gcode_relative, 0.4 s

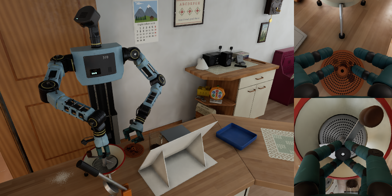R 555 -122 1052, 0 0 -100, -100 -5 0, 4, tips 19 -9 129, 19 11 130, -19 8 129, -19 -8 129. L 439 56 980, 39 -64 -66, -85 -52 0, 32, tips 19 25 109, 19 -24 109, -19 -24 109, -19 25 109. Base. Camera 1368 -198 1765, -83 34 -45, 40 92 -4

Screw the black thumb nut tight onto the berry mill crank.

T1 G91 G1 X0.2 Y-0.1 Z-0.3 A-0.1 B0.1 C-47.0 S0.3
T1 M100 (thumb) 0.1 4.1 -1.5
T1 M100 (index) 0.0 -4.8 -2.5
T1 M100 (middle) 0.0 -4.7 -2.4
T1 M100 (ring) 0.0 5.2 -2.5
T2 G91 G1 X0.0 Y0.0 Z0.0 A0.0 B0.0 C0.0 S32.1
